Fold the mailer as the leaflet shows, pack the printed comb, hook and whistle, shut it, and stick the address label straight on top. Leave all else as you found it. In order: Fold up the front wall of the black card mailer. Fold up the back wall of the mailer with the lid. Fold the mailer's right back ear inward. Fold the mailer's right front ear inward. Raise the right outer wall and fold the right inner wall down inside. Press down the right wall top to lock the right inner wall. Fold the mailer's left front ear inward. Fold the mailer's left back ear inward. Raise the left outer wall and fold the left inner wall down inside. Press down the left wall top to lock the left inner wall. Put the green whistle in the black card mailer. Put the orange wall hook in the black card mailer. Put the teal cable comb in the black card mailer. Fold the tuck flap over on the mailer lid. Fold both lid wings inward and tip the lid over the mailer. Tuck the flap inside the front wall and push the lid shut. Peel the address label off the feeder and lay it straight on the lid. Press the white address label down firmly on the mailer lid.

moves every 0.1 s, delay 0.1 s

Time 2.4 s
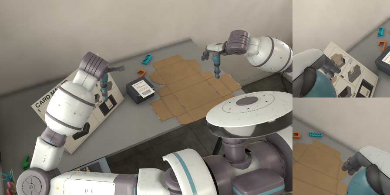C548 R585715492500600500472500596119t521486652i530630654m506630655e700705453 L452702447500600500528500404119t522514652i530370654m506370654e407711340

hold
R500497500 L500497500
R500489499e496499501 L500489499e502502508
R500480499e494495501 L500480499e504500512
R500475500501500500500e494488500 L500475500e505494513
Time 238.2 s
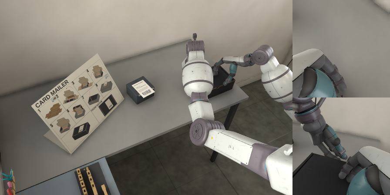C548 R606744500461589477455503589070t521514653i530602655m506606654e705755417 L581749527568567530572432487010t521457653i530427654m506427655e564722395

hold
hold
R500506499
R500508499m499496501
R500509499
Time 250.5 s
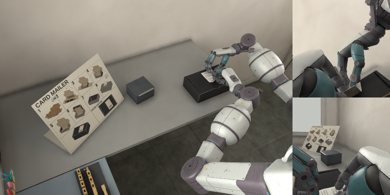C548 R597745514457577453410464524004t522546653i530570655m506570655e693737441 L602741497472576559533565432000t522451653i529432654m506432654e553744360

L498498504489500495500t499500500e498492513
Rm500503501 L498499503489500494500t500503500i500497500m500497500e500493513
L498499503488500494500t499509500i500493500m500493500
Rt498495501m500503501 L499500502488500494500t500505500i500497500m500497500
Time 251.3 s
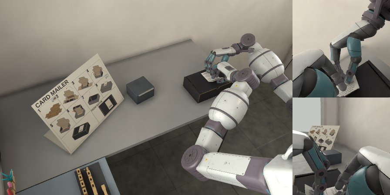C548 R597745514457577453410465524006t523545653i530570655m506573655e693737441 L602742498485594530541534415015t522460653i530424654m506424654e555739371

R500498500m499500500 L502498497491500495500t499509500i500494501m500495500
R500494500t495496501 L502495498491500495500t499512500i500493500m500493500
R500491500t495497500m500498499 L500491500492501494500t500513500i500492500m500492500
R506490503t500501499 L497491503493502493500t500504500i501500500m500499500
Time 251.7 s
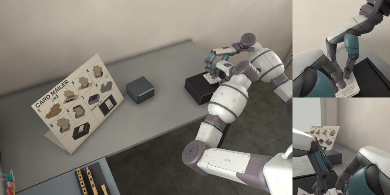C548 R597743514458577452409465524010t519541654i530570655m505572655e693737441 L603740496492598518542519411036t521472653i530416654m506416654e556736375

R517489508t502503499 L496494506493503492500i500503500
R526491512t503503500 L496498509492503492500t500495501
R531496514t502502500 L495502511492503493500t500495501
R529503513 L495504512493503493500t500495500
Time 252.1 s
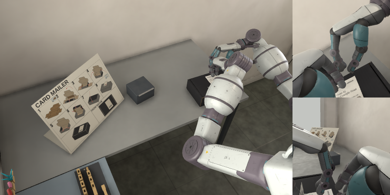C548 R606739518457577453410465524006t521544654i530570655m506571655e698735443 L602739499504600506539504408031t521470653i530419655m506418654e556733379

R525510511 L494504512493503493500t501495500
R516513507 L495506509494502494500t501496500
R507511503 L497509505494501495500t501497500e501495506
R502508500 L499510503496500497500t500498500
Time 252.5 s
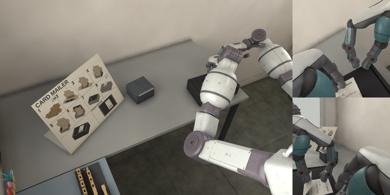C548 R614744521457577452410465524006t521545653i530570655m506571655e702735444 L600742503512599496536492407026t522465653i530419655m506418654e557730383

R500508500 L499507501
R500507500 L500507499501500500500
L500506499t500502500
L500506500501500501500
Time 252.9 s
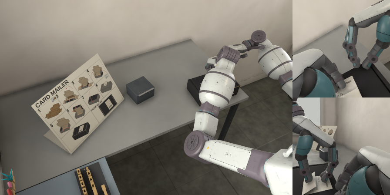C548 R614745521457577453410465524004t523547653i530570655m506571655e702735444 L600744503513599496536491407022t522461653i530419655m506419654e558731383

L500505500t499505501
Rt498498501
Rt497497501 Lt499505501
Lt499506501m499499502
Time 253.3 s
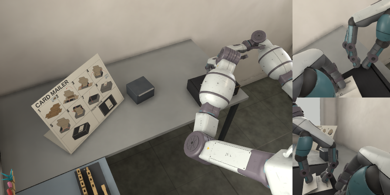C548 R614745521458577453409465524003t523547653i530570655m506571655e702735444 L600744503512599497536492407023t522462653i530419655m506420653e558731382

Lm499498502
R499503500t497496500 Lt499507501
R499499500t496495500 Lt500502500
R499493500 Lt500498500m500498502
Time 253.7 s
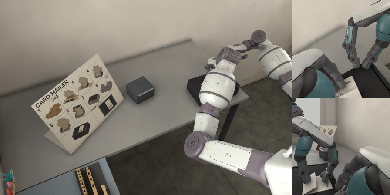C548 R614745521458577452409465524004t522546653i530570655m506571655e702735444 L600744503512599497536493407029t521468654i530419655m506420654e558731382

R504489495500504500500
R513490485500511500500t500500501 Lm500497502
R520495476499516500500t502502500
R521496472500518501500e528537454 Lm500495503
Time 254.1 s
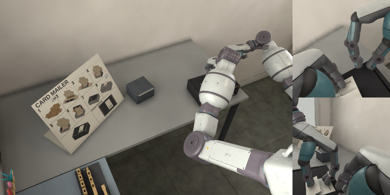C548 R618742516452577459413466536007t520543654i530570655m506571655e710743435 L600744503512599497536492407026t521466654i530419655m506420654e558731383

R520500472500517501500e524534453
R517506473499516500500t501501500e521530453 Lm500496502
R512510480499512500500
R505509491
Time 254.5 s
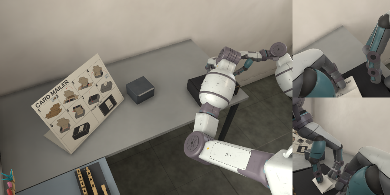C548 R626743506443577471424465555006t521545653i530570655m506571655e718756416 L600744503512599497536493407026t521466654i530419655m506419654e558731382

R500509499 Lm499496502
R499510501 Lm499496502
R499509501 L500503499
R500506501500500500500 L500500498
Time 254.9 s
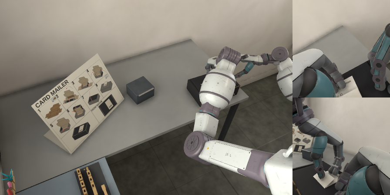C548 R626745505443577471425465556003t524548653i530570655m506571655e719757414 L600744503512599497536492407026t521466654i530419655m505419655e558731383

Rt497497501 L501498497m500496502
L501496497m500497501
Rt496496501 L501494497m500499500
Rt495495501 L501493496m500503498
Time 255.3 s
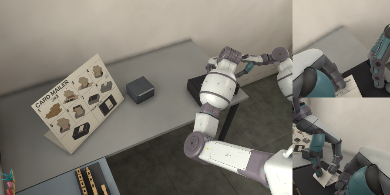C548 R626745505443577471425465556003t524548653i530570655m506571655e719757414 L601742501512599496536492407028t521466654i530419655m505415656e557731382

L501495497
R498504500t494494501
hold
Rt494493501 Lm500501500
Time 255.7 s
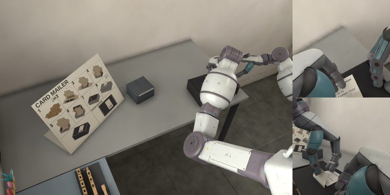C548 R626745505443577471425465556003t523547653i530570655m506571655e718757414 L601740500512599496536492407027t521466654i530419655m505418655e557731382

hold
Rt493493501
L500500500
R499506500t493493501 L502499497e494497499
R500508500 L503499494e489495497
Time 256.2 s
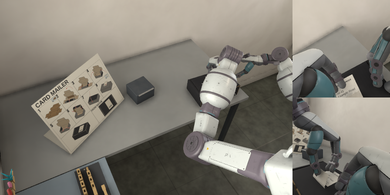C548 R626745505443577471425465556004t523547653i530570655m506571655e718757414 L601740500513599496536492407026t521466654i530419655m505419655e556730382

Rt493492501 L503499492e488495496
R499507501 L503500492e489496496
Rt492490502 L503501492e493498496
Rt491490502 L503503493
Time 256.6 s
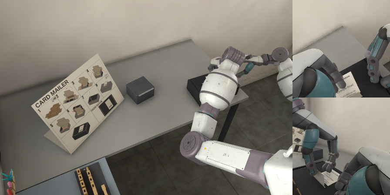C548 R626745505443577471425465556003t523547652i530570655m506571655e718757414 L603740496512599497536492407026t521466654i530419655m505419655e552729380

Rt491490502 L502502496
Rt491490502
hold
R499508501t491489502
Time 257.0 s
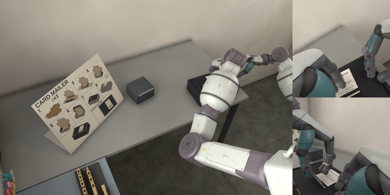C548 R626745505443577471425465556004t523547653i530570655m506571655e718757414 L604740494512599496536492407026t521466654i530419655m505419655e552729380

Rt490489502
Rt490488502
L499502502
hold
Rt489487501
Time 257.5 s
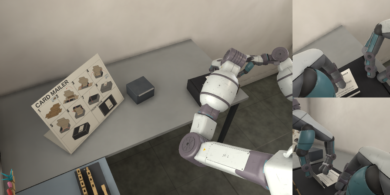C548 R626745505443577471425465556004t523547653i530570655m506571655e718757414 L603740494512599496536492407026t521466654i530419655m505419655e552729380

L500501502
hold
Rt489487501
L501501499
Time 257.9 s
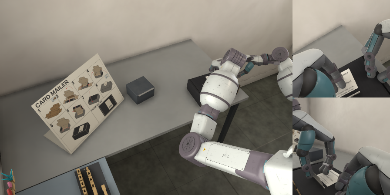C548 R626745505443577471425465556004t522546653i530570655m506571655e718757414 L603740494512599496536492407026t521466654i530419655m505419655e552729380

Rt489486502 L502501495
L503501493
L504500492
Rt489486502 L504500492
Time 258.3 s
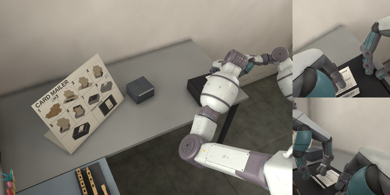C548 R626745505443577471425465556005t522546653i530570655m506571655e718757414 L605740491512599496536492407026t521466654i530419655m505419655e552731378

L504501492
L503501494
Rt488486502 L502501497
hold
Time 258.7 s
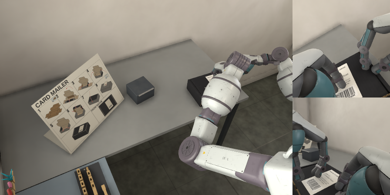C548 R626745505442577471425465556005t522546653i530570655m506571655e718757414 L606740488512599496536492407026t521466654i530419655m505419655e551732377

hold
hold
Rt489485501 L498503509502503501500
L496505515505505502500
L495509515504505502500
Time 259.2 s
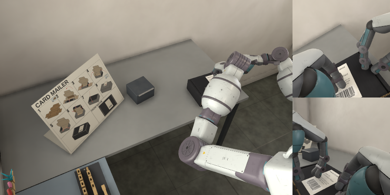C548 R626745505442577471425465556005t521546653i530570655m506571655e718757414 L606740490511599498534494406026t521466654i530419655m505419655e551731377

L496511511502504501500
L498510507500503500500
L499508503498501499500
L500506502497500498500
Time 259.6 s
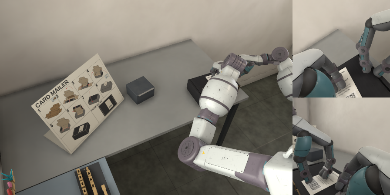C548 R626745505443577471425465556005t521546653i530570655m506571655e718757414 L604744494510599500529497404026t521466654i530419655m505419655e551731376

L500505502
L500505502498500499500
Rt489486502 L500505501500500500500
L501505499506500503500m501499501
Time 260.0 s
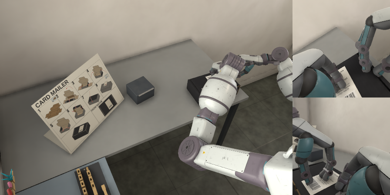C548 R626745505442577471425465556005t521546653i530570655m506571655e718757414 L604744494511599497529494404026t521466654i530419655m505420654e551731377

L502506497513500505500e493510480
L502506497516500506500m501497501e492512475
L501505497516500506500e494513476
L501507499510500504500m500499500
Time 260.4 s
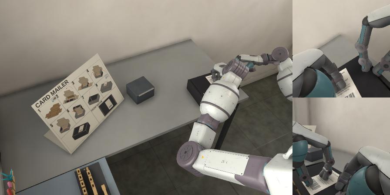C548 R626745505442577471425465556005t521546653i530570655m506571655e718757414 L605744493504599516529514405027t521466654i530419655m506418655e548735368

L500508501504500502500t500499500m499501500
Rt490486502
Lt501501500
Rt491486502
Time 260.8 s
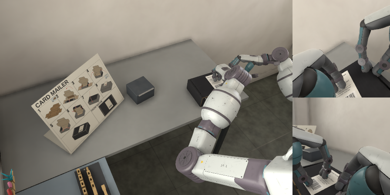C548 R626745505442577471425465556004t521546653i530570655m506571655e718757414 L605744493502598522528520406025t521465653i530419655m506419655e548736367

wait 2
L499504504
L499501503
L499497503
R500508501t491485501 L499490501t501503500i500498500m500498500
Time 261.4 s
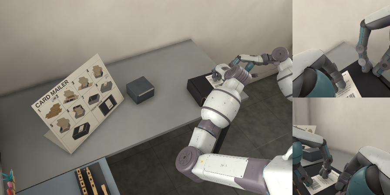C548 R626745505442577471425465556005t522546653i530570655m506571655e718757414 L605744493502598521528520406026t521466653i530419655m506419655e548736367

R499505500 L494473496t500506500i500494500m500494500
R500500500 L487460489t500508500i500491500m500491500e485485503
R500496500t491487502 L474461482t499510500i500490500m500490500e476484493
R502492501t494486502i500504500m500503500 L463471476t500510500i500489500m500489500e471486480
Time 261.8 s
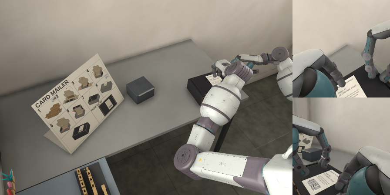C548 R626744505443577471425465556010t517541653i530570655m506571655e718756415 L601731490502597522528521406040t522472653i530412655m506412655e542731368

R509480503t497486501i500507500m500506500 L457478472t500511500i500489500m500489500e469488472
R518467506t500486500i500510500m500509500 L456479471t500511500i500489500m500489500e469488469
R529466506t506498499i500511500m500511500 L456481471t500512500i500489500m500489500e470487468
R536472506t507501499i500511500m500511500 L457482471t500509500i500492500e471486467
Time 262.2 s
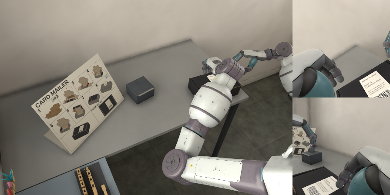C548 R631734507443577472425465556034t514524654i530579655m506579655e722753419 L582721479502597522528521406067t521486653i530398655m505398655e528726355

R539477505t506500499i500511500m500511500 L457481472e472484466
R541478505t503494499i500511500m500511500 L459482474e475484468
R541478505t501491500i500511500m500511500 L474488483
R539481504t500492500i500508500m500508500 L491498494
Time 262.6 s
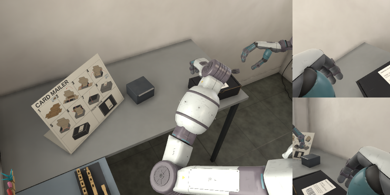C548 R648723509443577472425465556050t521523653i530593655m506593655e732749422 L565713468502597522528521406080t521492653i530392655m505392655e518720342

R525489503
R509497502
hold
hold
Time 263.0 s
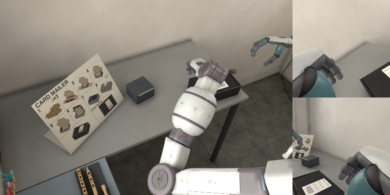C548 R657719510443577471425465556062t521517653i530599655m506599655e736748423 L564713467502598522528521406080t521492653i530392655m505392655e518720342

R499501499
hold
L501500499
R501501500 L501500499
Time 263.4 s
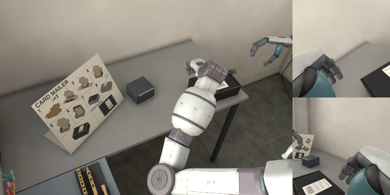C548 R656719509443577471425465556062t521517653i530599655m506599655e735748423 L564713467502598522528521406080t521492653i530392655m505392655e518720342

hold
R500501499
hold
hold
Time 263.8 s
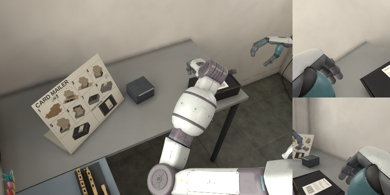C548 R656719509443577471425465556062t521517653i530599655m506599655e736748423 L564713467502598522528520406080t521492653i530392655m505392655e518720342

hold
hold
hold
hold
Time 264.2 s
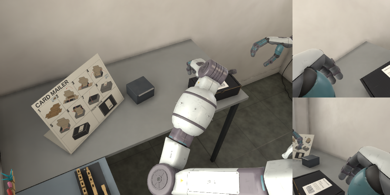C548 R657719509443577471425465556062t521517653i530599655m506599655e736748423 L564713467502598522528520406080t521492653i530392655m505392655e518720342

hold
hold
hold
hold
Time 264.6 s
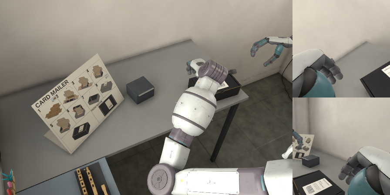C548 R656719509443577471425465556062t521517653i530599655m506599655e736748423 L564713467502598522528520406080t521492653i530392655m505392655e518720342

done
